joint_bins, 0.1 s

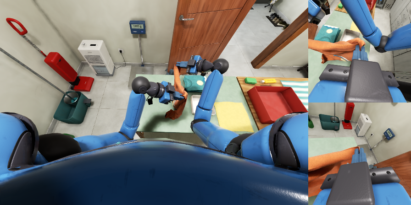R joints 14 20 116 57 -94 -77, 592 -155 1158, 54 72 -44, 80 -27 53, 3. L joints -31 11 136 44 -100 -29, 361 -135 1159, 7 -84 -53, -100 -6 -3, 4. Torso joints 718. Base. Head 0 63. Camera 93 0 1624, 45 0 -89, 0 -100 0

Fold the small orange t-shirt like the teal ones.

133 132 126 139 129 131 4 125 132 130 126 131 131 6 128 128 128 128 128 128
